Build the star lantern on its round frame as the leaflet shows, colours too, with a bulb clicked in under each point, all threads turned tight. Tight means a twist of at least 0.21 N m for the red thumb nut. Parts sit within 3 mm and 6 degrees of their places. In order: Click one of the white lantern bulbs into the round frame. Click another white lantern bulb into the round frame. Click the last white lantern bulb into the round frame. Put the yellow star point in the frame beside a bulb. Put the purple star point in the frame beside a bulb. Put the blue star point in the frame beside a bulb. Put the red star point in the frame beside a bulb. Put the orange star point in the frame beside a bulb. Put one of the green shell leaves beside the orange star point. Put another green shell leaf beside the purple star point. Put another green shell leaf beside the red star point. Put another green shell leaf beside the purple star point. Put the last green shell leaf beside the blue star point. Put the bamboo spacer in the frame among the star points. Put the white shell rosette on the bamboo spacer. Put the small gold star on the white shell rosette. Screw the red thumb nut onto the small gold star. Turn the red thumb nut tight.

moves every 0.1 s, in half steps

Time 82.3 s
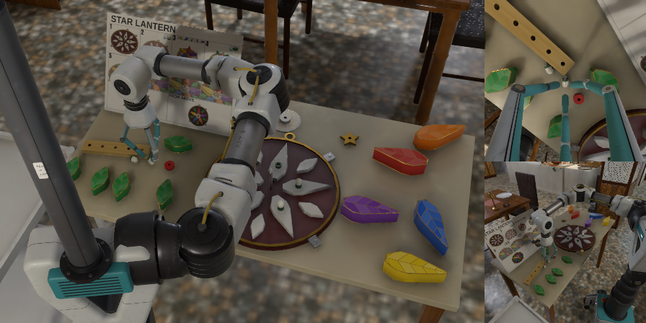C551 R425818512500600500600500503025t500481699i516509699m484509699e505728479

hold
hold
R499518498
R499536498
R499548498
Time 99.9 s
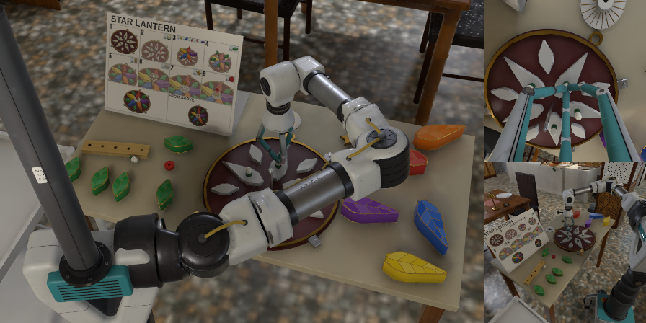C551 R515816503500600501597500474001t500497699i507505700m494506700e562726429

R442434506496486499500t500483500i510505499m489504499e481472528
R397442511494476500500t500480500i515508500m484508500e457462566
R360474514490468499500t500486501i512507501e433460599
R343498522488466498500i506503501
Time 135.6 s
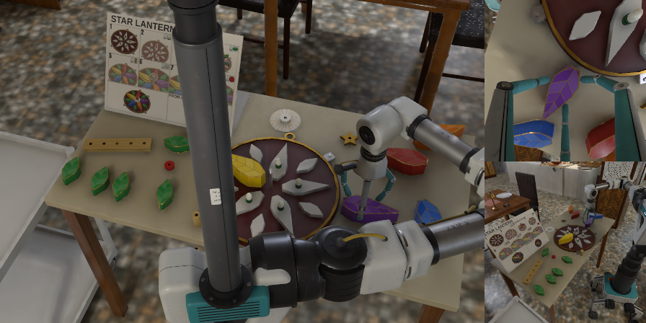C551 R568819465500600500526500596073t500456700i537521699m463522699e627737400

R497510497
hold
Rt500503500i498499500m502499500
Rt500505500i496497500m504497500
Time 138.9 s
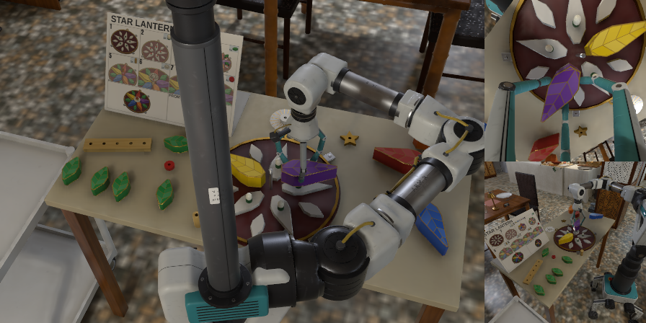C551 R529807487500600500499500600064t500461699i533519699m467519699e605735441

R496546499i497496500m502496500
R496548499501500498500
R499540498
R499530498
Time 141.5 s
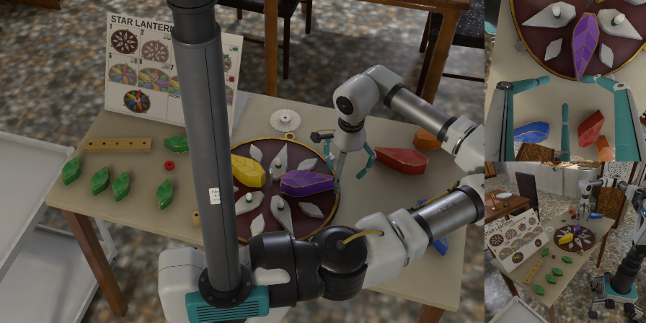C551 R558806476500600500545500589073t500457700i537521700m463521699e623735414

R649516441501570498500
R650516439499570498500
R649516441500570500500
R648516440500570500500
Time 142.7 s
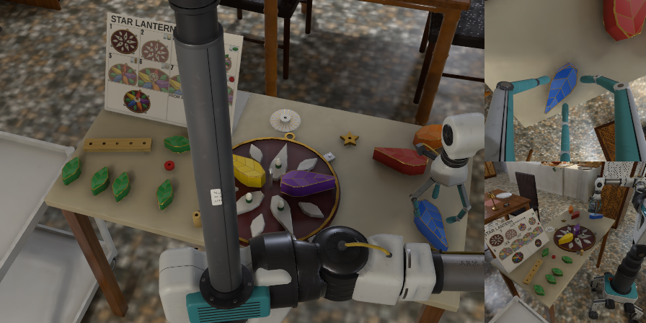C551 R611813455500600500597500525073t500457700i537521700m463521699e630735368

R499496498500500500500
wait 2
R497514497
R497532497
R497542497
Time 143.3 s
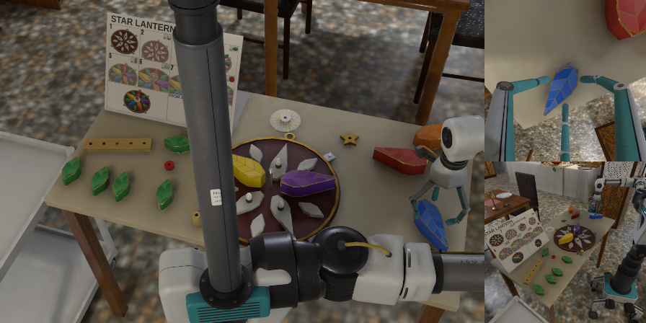C551 R611814455500600500597500525073t500457700i537521700m463521699e630735368

R498538499
hold
R499510498
hold
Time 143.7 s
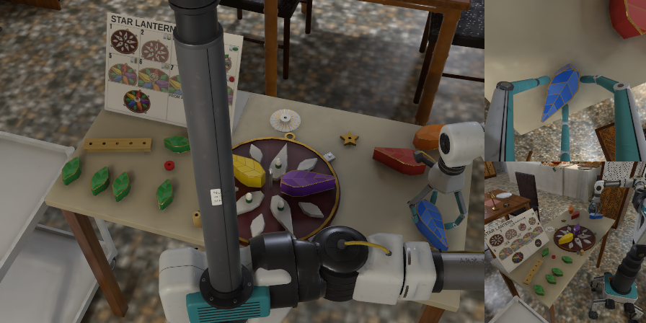C551 R611820455500600500597500525073t500457700i537521700m463521699e630735369

Rt500503500i497499500m502499500
Rt500505500i496498500m504497500
Rt500505500i496497500
Rt500505500i496497500m504497500
Rt500501500i499499500m501500500
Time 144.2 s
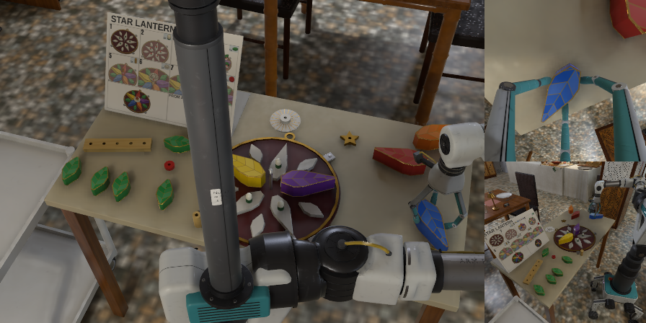C551 R611820455500600500597500525065t500461700i534520700m466520700e630735368

Rt500504499i495497499m505497499
hold
Rt500505499i495497499m505496499
hold
hold
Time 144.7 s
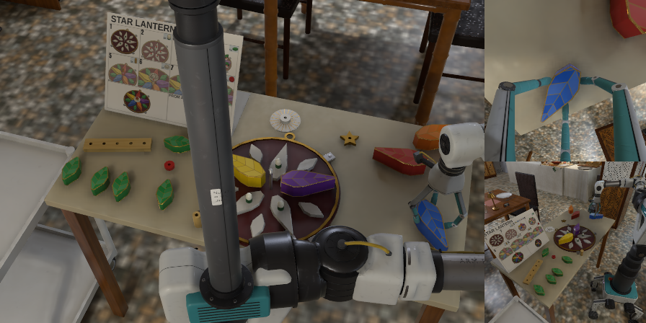C551 R611820455500600500597500525064t500461699i533520699m467520699e630735368

R487472500500504500500
R470450503500508500500
R428436510500520500500
R389440515500530500500i496495499m503496499
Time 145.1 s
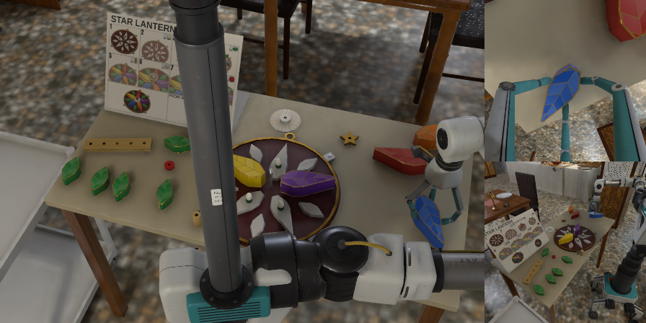C551 R607814456500600500598500521064t500461699i532520699m467519699e630734370

R361446519500540500500
R347448521500544500500
R346450520500544500500
R344450520500546500500
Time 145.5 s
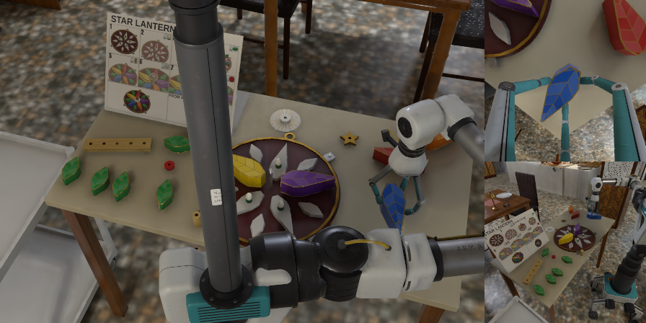C551 R587807459500600500600500501064t500461699i532519699m467519699e630734384

R344450520500546500500
R344450520499546502500
R346450520499546502500e459490636
R346450520499546502500e448484639
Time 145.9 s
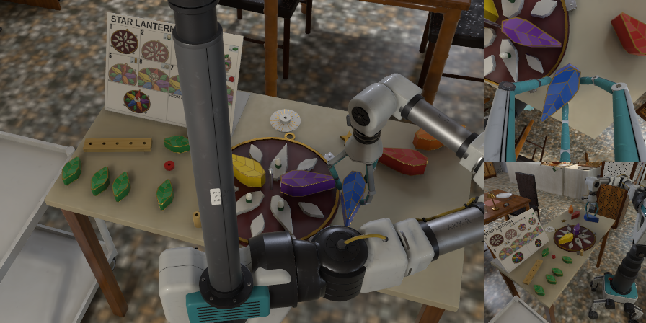C551 R559798463500600500596500472064t500461699i532519699m467519699e626734406

R346450518500546500500e435476641
R344448518502544501500e423472638
R344448518502544501500
R344450518502546501500i497496500m503497500
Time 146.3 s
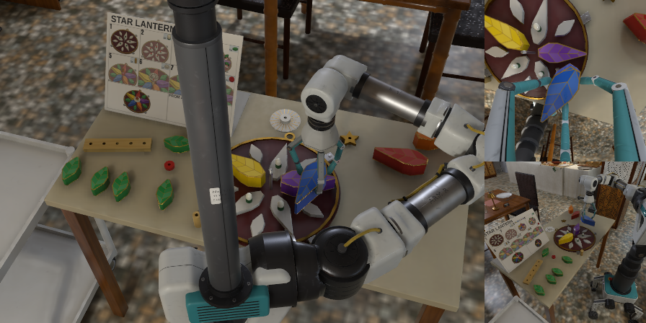C551 R537791467500600500588500452064t500461699i532519699m467519699e613729431

R344452520500546500500
R346454520499546502500e382462609
R350468520501544502500
R364490515501540502500
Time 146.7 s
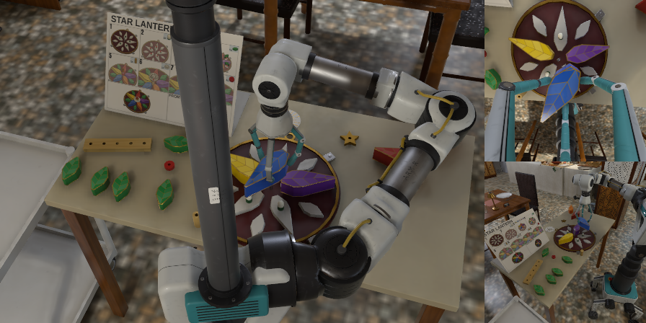C551 R508783471501600500570500429064t500461699i533519700m467519699e593723451

R399532509502530501500
R440572505
R475600501
R494606500501502502500
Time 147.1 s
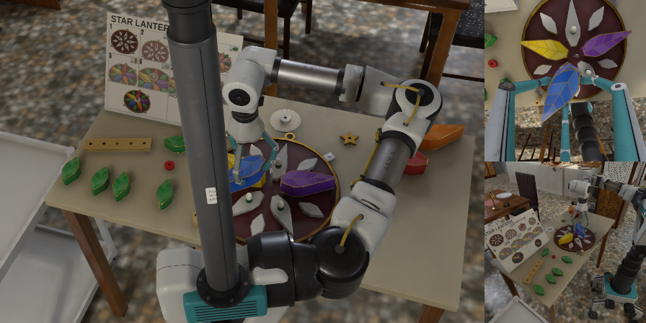C551 R495792473501600500560500420064t500461699i533519700m467519699e582726459

R499590498
R499568498
R499538498
R499518498
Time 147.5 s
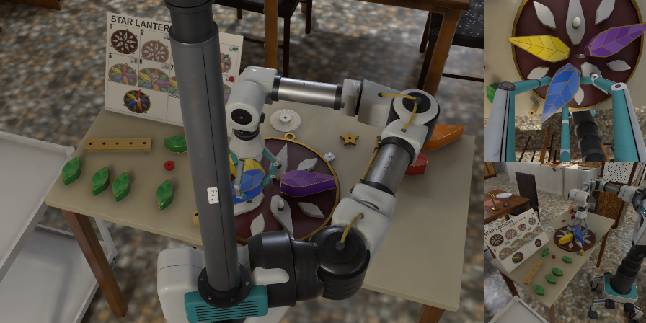C551 R495805473500600501560501420064t500461699i533519700m467519699e582732459

R499504498
hold
hold
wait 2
R499514498498500499500
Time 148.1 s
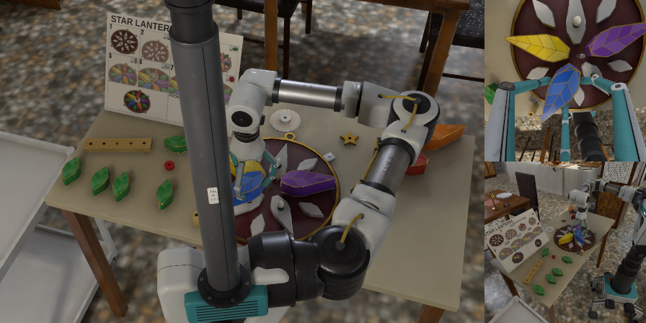C551 R495806473500600501560501420064t500461699i533519700m467519699e583733459

R501532498496498499500
R501548498
R501550498e505520497
R499540498
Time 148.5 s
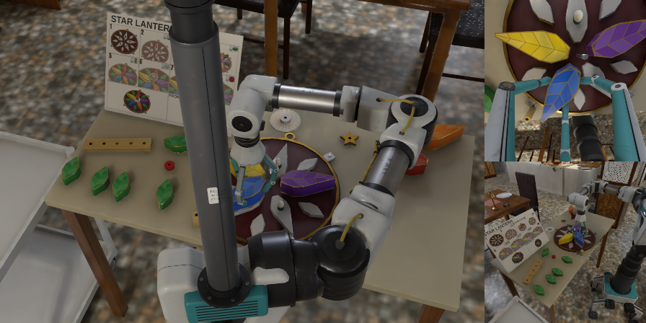C551 R495812473500600499560499420064t500461699i533519700m467519699e582736459

R497528497
R497522497
R496518499
R498512499
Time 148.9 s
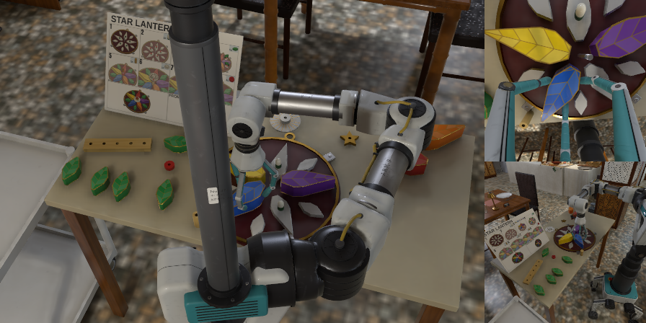C551 R495817473500600499560499420064t500461699i533519700m467519699e582738459

Ri497496499m502496499
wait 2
Rt500502500i499498500m501498500
Rt500501500i500500501m501500500
Rt500499500i501501500m499501500
Rt500498500i502501500
Rt500498500m498501500
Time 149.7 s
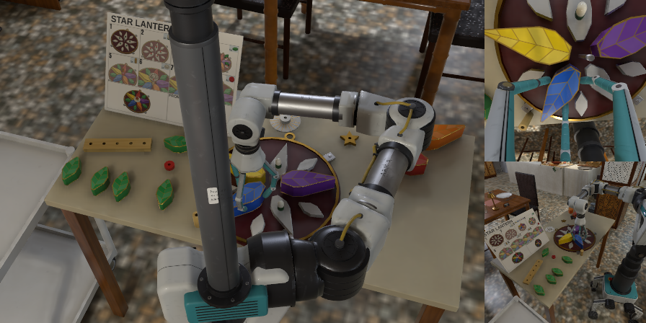C551 R495818473500600499561499420067t500459700i534520700m466520699e582738459

Rm498501500
R499482498i502501500m498501500
R499450498
R497418497t500498500i503501500m498501500
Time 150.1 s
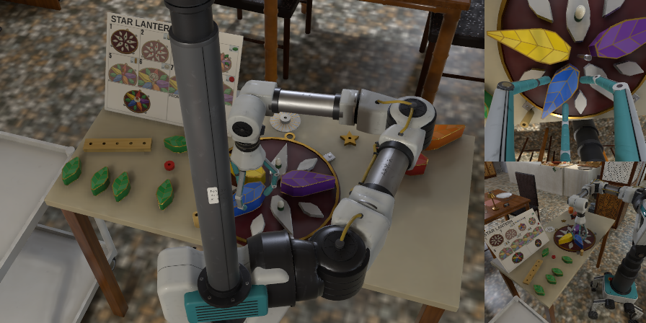C551 R495816473500600499561499420070t500458700i536521700m464521699e582737459

R497396497
R512392502t500499500
R537400509
R573428520
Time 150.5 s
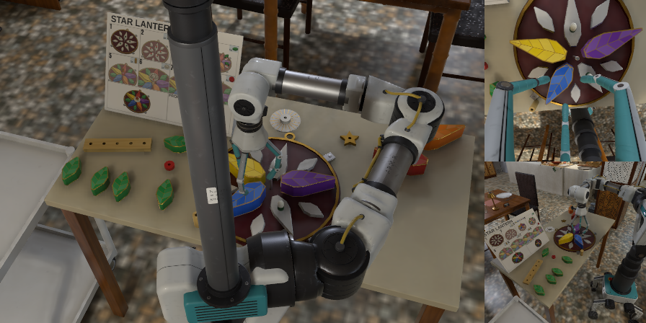C551 R497799474500600499561499420074t500457699i537521700m463522699e584730458

R610466531
R637500537e603506420
R649518541500498500500e606516411
R652524542e597514408
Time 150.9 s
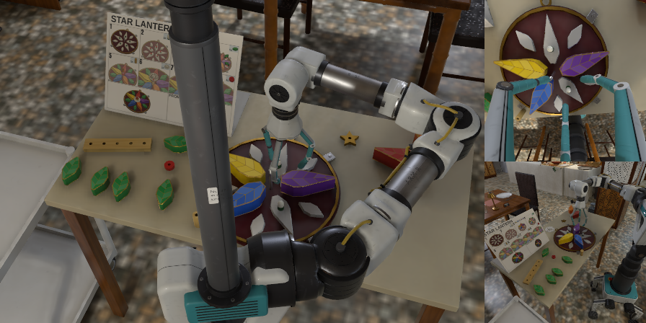C551 R520797480500600499561500421074t500457699i537521700m463522699e599729446

R652526542
R652524544
R652524542
R652524542
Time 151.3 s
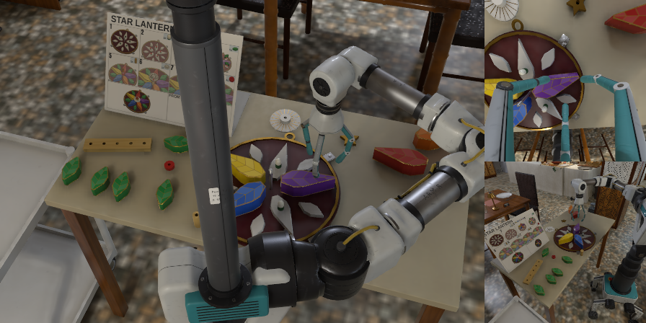C551 R543801487499600499561500421074t500457699i538521700m463522699e612732432

R652524542
R652524542501498498500
R652524544
R652524542502498499500e523502457
